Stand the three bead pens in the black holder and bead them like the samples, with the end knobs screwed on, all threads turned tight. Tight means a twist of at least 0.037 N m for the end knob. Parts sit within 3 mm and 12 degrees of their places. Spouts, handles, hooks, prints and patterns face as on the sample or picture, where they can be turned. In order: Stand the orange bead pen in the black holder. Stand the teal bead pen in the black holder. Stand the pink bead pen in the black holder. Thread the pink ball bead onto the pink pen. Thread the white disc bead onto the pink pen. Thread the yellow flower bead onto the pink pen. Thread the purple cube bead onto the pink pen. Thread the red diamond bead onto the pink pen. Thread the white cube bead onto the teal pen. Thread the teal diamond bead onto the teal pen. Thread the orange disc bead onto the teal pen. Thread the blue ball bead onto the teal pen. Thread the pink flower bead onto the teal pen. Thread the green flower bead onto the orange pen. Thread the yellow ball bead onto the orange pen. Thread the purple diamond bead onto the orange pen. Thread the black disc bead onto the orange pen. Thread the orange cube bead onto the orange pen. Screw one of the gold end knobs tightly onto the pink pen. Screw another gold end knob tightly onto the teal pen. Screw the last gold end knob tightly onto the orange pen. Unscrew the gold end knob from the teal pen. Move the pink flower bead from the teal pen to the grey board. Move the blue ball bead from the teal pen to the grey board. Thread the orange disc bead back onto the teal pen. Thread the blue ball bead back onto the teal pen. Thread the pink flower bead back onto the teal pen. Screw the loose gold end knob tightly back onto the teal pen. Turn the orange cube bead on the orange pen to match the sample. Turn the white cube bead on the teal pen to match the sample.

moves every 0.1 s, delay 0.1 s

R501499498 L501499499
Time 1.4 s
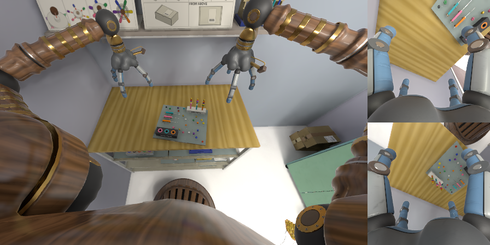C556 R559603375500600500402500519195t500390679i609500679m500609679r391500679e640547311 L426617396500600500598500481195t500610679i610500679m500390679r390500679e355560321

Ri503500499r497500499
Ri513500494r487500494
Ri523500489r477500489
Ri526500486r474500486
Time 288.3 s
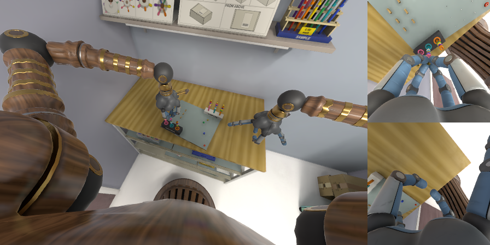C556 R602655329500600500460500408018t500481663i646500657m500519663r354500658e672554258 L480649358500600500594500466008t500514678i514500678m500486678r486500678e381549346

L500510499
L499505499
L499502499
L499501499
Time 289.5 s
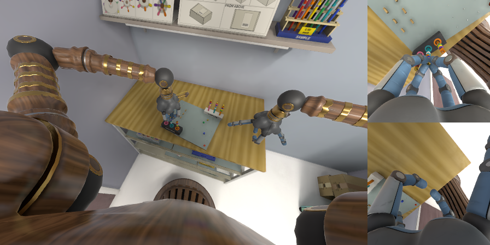C556 R602655329500600500461500408018t500481663i646500657m500519663r354500658e672554258 L480652358500600500594500466007t500513678i513500678m500486678r486500678e381552346

hold
L499501499500519500500e501497501
L499501499500539500500t500495497r508500496
L499501499500546500500i493500496m500507496e504495502
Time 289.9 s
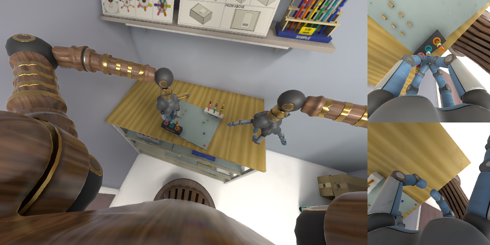C556 R602655329500600500461500408018t500481663i646500657m500519663r354500658e672554258 L480652358500600500580500440007t500513678i513500678m500486678r486500678e381551346

L499501499500546500500
L499501499500546500500e502496501
L499501499500546500500
L499500499500546500500e502496501
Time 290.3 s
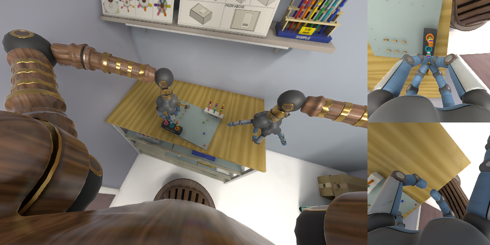C556 R602654329500600500461500408018t500481663i646500657m500519663r354500658e672554258 L480652358500600500521500402007t500513678i513500678m500486678r487500678e382548346

L499500499500546500500
L499501499500545500500e504496502
L499501499500545500500
L499501499500546500500e502497501
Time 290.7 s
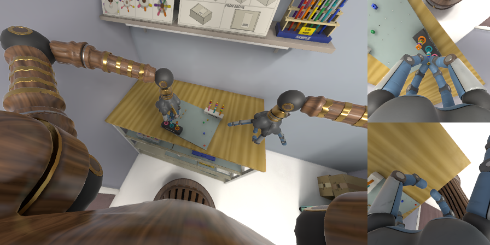C556 R602655329500600500460500408018t500481663i646500657m500519663r354500658e672554258 L480653358500600500453500412007t500513678i513500678m500486678r487500678e383546347

L499500499500545500500
L499500499500545500500e505497502
L499501499500546500500
L499501499500546500500e505497502
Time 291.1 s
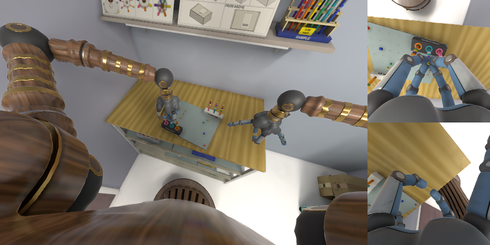C556 R602655329500600500460500408018t500481663i646500657m500519663r354500658e672554258 L480653358500600500407500464007t500513678i513500678m500486678r487500678e383545347

L499500499500545500500
L500500499500545500500
L500501499500545500500e504498502
L499500499500545500500
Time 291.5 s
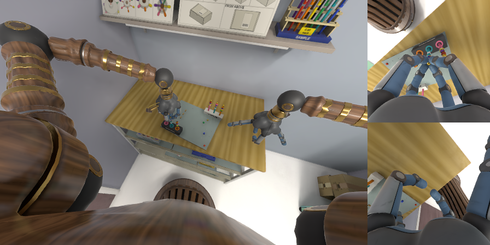C556 R602655329500600500461500408018t500481663i646500657m500519663r354500658e672554258 L480653358500600500406500533007t500513678i513500678m500486678r487500678e384542347

L499500499500546500500i493501497m501507497e503497501
L499501499500546500500
L499500499500545500500e502497501
L499500499500545500500
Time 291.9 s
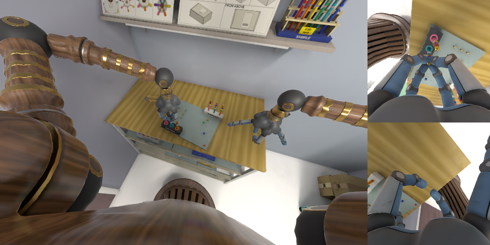C556 R602655329500600500461500408018t500481663i646500657m500519663r354500658e672554258 L480652358500600500450500586007t500513678i514501678m500486678r487500678e385540347

L500501499500545500500e502499502
L500501499500545499500
L499500499500546499500e500499500
L498500499501546500500
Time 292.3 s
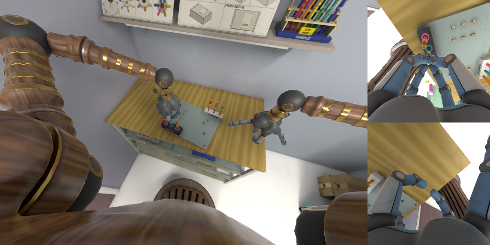C556 R602655329500600500460500408018t500481663i646500657m500519663r354500658e672554258 L480652358500600499518501598007t500513678i514501678m500486678r487500678e385540347

L499501499501545500500e502497501
L499501499500545500500
L499500499500542500500
L499500500500526500500e501499501
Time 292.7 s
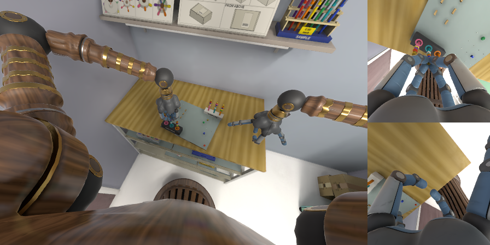C556 R602655329500600500461500408018t500481663i646500657m500519663r354500658e671554258 L480652358500600500576500565007t500513678i514501678m500487678r487500678e385539347

hold
hold
hold
hold
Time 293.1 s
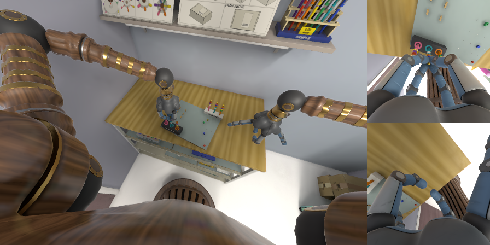C556 R602655329500600500460500408018t500481663i646500657m500519663r354500658e672554258 L480652358500600500581500558007t500513678i514501678m500487678r487500678e386538347

hold
hold
Li492499496m499507496
hold
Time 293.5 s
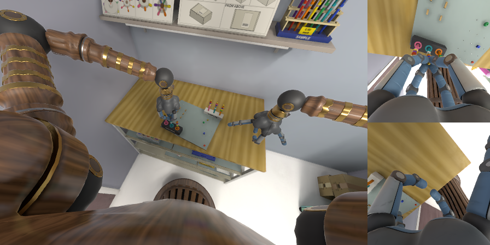C556 R602655329500600500461500408018t500481663i646500657m500519663r354500658e672554258 L480652358500600500581500559007t500513678i513501678m500487678r487500678e386538347

hold
hold
hold
hold
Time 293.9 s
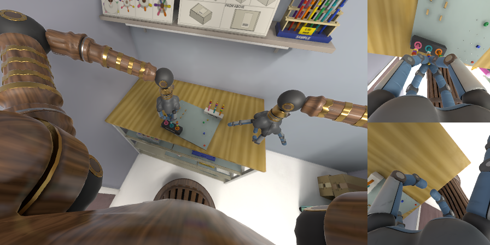C556 R602655329500600500461500408018t500481663i646500657m500519663r354500658e672554258 L480652358500600500581500559007t500513678i513500678m500487678r487500678e386538347

hold
hold
hold
hold
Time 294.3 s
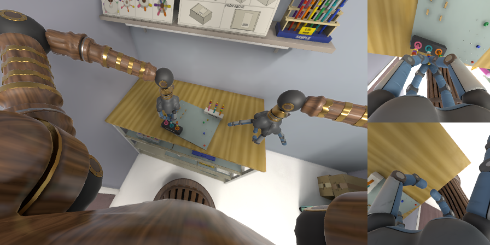C556 R602655329500600500461500408018t500481663i646500657m500519663r354500658e672554258 L480652358500600500581500559007t500513678i513500678m500487678r487500678e386538347

hold
hold
hold
hold
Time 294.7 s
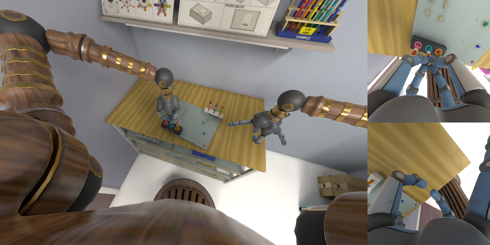C556 R602655329500600500461500408018t500481663i646500657m500519663r354500658e672554258 L480652358500600500581500559007t500513678i513500678m500487678r487500678e386538347

hold
Lt500497499i495500498m500504498r505500498
Lt500499500i499500500m500501500r501500500
Lt500501500i501500500m500499500r499500500
